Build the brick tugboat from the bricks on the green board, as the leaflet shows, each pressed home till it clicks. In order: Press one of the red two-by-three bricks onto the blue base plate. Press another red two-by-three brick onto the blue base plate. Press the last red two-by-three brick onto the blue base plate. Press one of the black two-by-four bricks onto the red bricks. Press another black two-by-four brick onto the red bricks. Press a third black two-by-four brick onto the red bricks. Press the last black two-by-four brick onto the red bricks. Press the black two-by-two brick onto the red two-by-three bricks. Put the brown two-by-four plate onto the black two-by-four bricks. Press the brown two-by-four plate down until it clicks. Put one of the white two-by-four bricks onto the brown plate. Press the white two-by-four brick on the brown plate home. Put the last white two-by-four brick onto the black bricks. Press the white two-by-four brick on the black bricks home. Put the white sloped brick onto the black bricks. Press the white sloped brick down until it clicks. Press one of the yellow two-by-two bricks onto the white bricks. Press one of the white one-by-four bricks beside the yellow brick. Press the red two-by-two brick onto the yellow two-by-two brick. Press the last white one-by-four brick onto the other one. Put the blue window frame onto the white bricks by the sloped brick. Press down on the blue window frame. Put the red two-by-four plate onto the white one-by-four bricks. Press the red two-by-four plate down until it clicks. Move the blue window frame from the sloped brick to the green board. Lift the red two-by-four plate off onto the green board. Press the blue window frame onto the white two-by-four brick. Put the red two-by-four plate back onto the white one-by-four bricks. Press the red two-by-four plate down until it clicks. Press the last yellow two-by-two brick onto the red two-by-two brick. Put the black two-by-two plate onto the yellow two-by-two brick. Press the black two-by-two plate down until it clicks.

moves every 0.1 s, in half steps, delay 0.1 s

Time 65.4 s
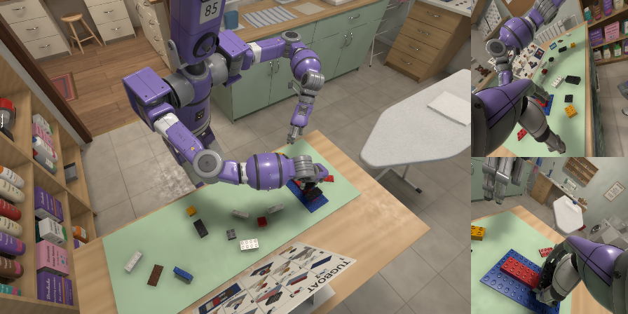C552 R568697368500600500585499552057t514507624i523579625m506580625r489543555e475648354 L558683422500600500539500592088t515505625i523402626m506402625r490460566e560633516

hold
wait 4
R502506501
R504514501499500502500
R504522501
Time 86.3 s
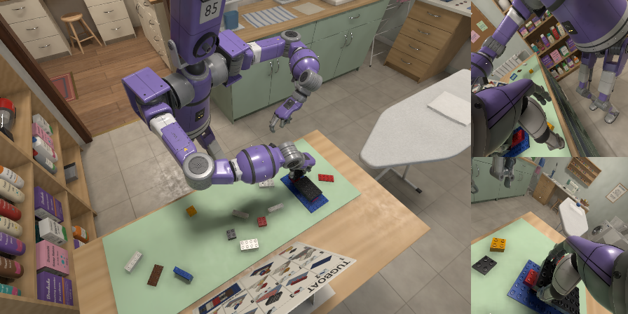C552 R559697381500600499585500553057t515511625i524583625m507583625r490542556e469644347 L546683435500600500585500553077t515499625i524407625m506407625r490460566e560632517

R502524500
R502526500
R504524499
R503516495
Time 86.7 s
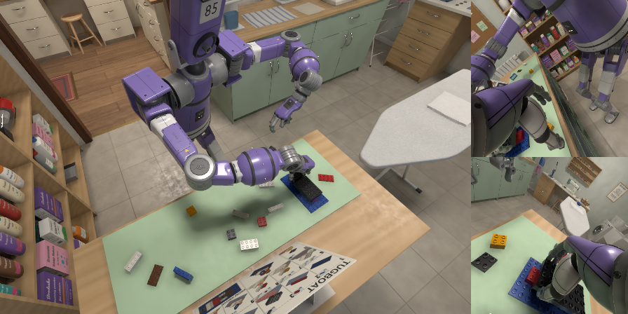C552 R559702381500600500585500553057t515511625i524583625m507583625r490542556e469647348 L546683435500600500585500553077t515499625i524407625m506407625r490460566e560632517

hold
R500504498
R495502497
R493502496
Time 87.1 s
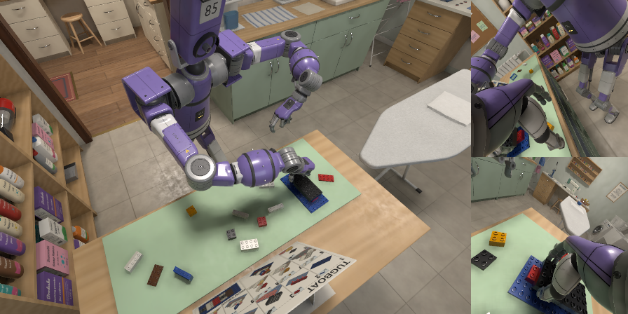C552 R559703380500600500585500553057t515511625i524583625m507583625r490542556e469647348 L546683435500600500585500553077t515499625i524407625m506407625r490460566e560632517

R493502496
hold
R502502501
R505502503
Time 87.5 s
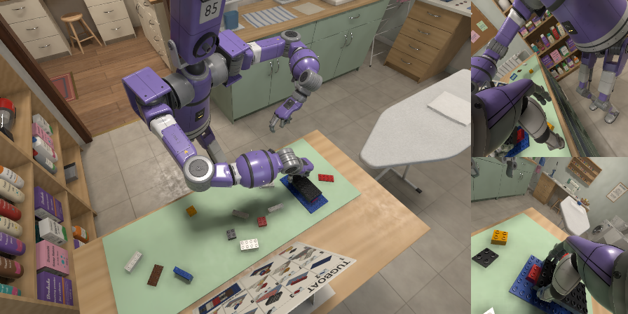C552 R558703380500600499585500553057t515510625i524583625m507583625r490542556e468648348 L546683435500600500585500553077t515499625i524407625m506407625r490460566e560632517

R505508503
R502514501
R500520500
R500526500t503533493i499485498m499486497r500501500
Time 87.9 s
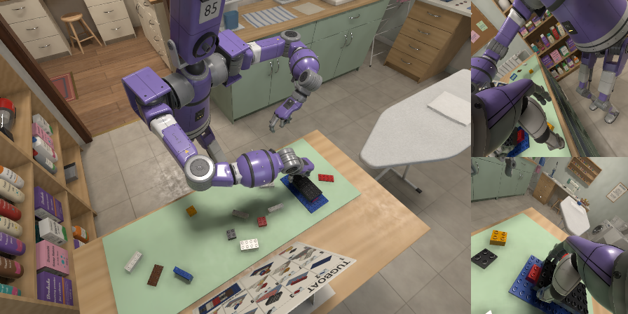C552 R559704380500600500585500553057t515510624i524582625m507582625r490542556e468648349 L546683435500600500585500553077t515499625i524407625m506407625r490460566e560632517

hold
hold
R498512499
R498504499
hold
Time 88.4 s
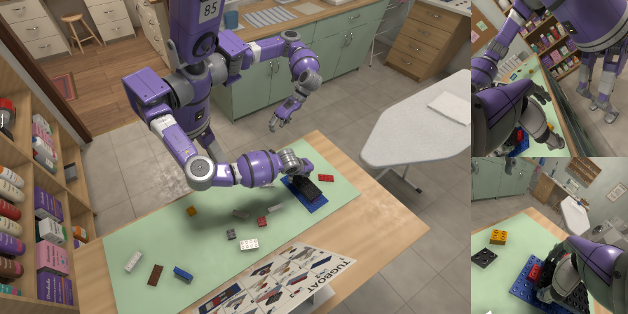C552 R559704380500600499585500553057t515510624i524582625m506582625r490543556e468648349 L546683435500600500585500553077t515499625i524407625m506407625r490460566e560633517

R500504500
hold
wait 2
Lt500502500i499498500m500506499
Lt499505500i496494500m499526491
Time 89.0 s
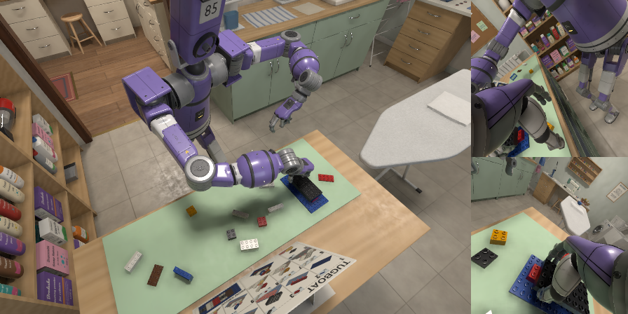C552 R559704380500600499585500553057t515510624i524582625m506582625r490543556e468648349 L546683435500600500585500553077t515500625i523406625m506408625r490460566e560632517

Lt500509499i494491499m499541473
Lt500510498i494491498m500539460
Li497494499m498522465
Lm501509477
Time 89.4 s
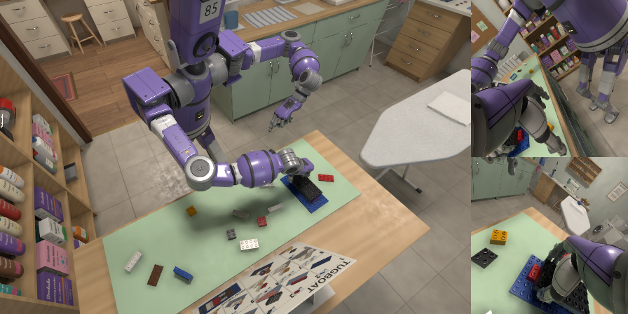C552 R559704380500600499585500553057t515510624i524582625m506582625r490543556e468648349 L546683435500600500585500553070t515510623i517396624m505455586r490460566e560632517

Lt500502500i498499500
Lm501500495
hold
Rt502525497i499488499m500489498 Lt500492502i499502501
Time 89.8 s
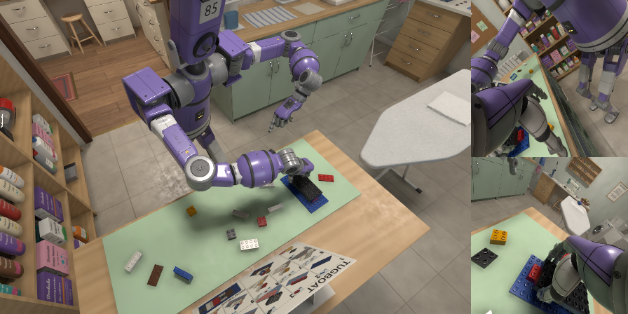C552 R559704380500600499585500553057t515510624i524582625m506582625r490543556e468648349 L546683435500600500585500553071t515512623i516395624m506456575r490460566e560632517

Rt500508500i500496500m500496500 Lt500488501i499507501
R500502500t500499500i500501500m500501500 Lt500489501i500512501
Rt500499500i500501500m500501500 Lt500489500i500513501
R500500498t500499500i500502500m500502500 Lt500488500i500512500
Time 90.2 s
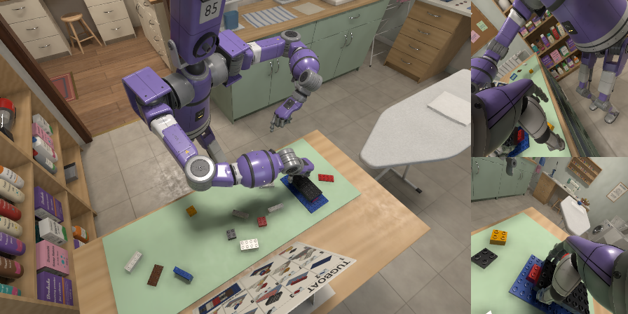C552 R559704380500600499585500553061t515507624i524584625m506584625r490543556e469648349 L546683435500600500585500553052t515499625i515408625m506456575r490460566e560632517

R500498498t500499500i500502500m500502500 Lt500497500i500502500
R500494498t500495500i500506500m500506500r500499502 Lt500488500i500512500m500500498r500500499
R498476500t500492500i500510500m500510500r500499505 Lt500497500i500503500m500501500r500500501
R493456497502502500500t500494500i500507500m500507500r500497506e493472487 Lt500497500i500504500
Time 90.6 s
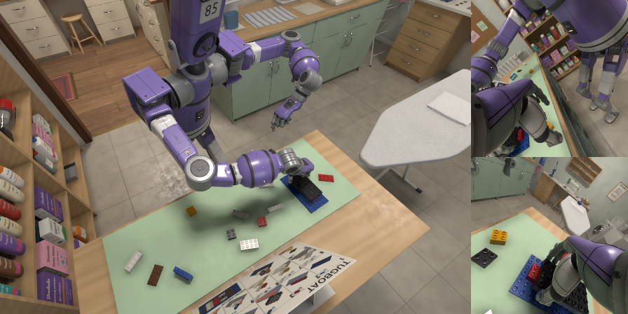C552 R559703380500600500585500553073t514502624i524590625m506590625r490542558e468648348 L546683435500600500585500553035t515488625i515419626m506456574r490460565e560632517

R471452480502506500500r500498506 Lt500493499i500507499m500501500r500499500
R441460461500510500500i499500500r500499505 Lt500500499i500500499m500499500r499500500
R420476447500514500500 Lt500502500i500498500m500499500r500501500
R412484443500514500500t501501500r500500502 Lr500501500
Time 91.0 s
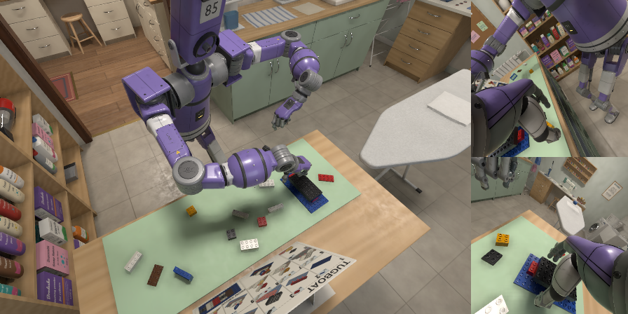C552 R549694374501600500588499547079t514499624i524593625m506594625r490540565e457643340 L546683435500600500585500553034t515487624i515419625m506456574r490460566e560632517

R410490441500514502500e402486460
R410490441500516502500e402484468 L500498498
R410490441500516502500e399484475 L492492485500494500500
R410490441500516502500e399488483 L483486465500488500500
